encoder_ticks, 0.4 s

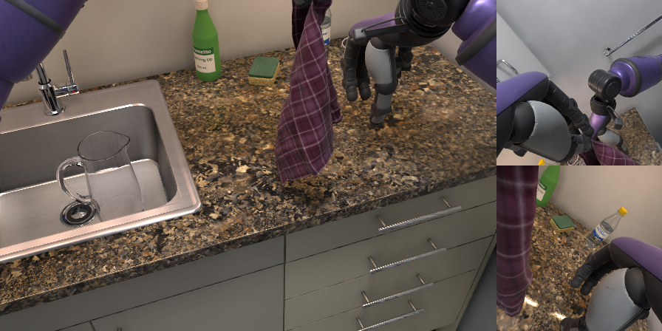R joints 51 19 -40 91 22 -89 37, 899 -196 107, -1 -1 -100, 100 1 -1, 65, tips 26 36 218, 42 127 219, 11 127 219, -17 71 115, -38 69 105. L joints 69 19 -41 89 85 -70 -21, 806 -27 411, 10 -39 -91, -24 88 -41, 0, tips 26 -69 218, 42 -90 219, 11 -90 219, -18 -75 98, -39 -73 89. Torso joints 588. Camera 113 202 713, 73 -13 -67, -21 -98 -4
2624,2262,1592,3081,2302,1040,2472,65,26,36,218,42,127,219,11,127,219,-17,71,115,-38,69,105,2834,2270,1582,3055,3015,1248,1814,0,26,-69,218,42,-90,219,11,-90,219,-18,-75,98,-39,-73,89,588

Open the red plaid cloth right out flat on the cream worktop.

2624,2262,1592,3081,2302,1040,2472,64,26,36,218,42,127,219,11,127,219,-18,71,115,-37,69,105,2834,2269,1582,3055,3015,1248,1813,0,28,-90,212,39,-80,216,10,-81,215,-18,-76,98,-38,-73,89,588
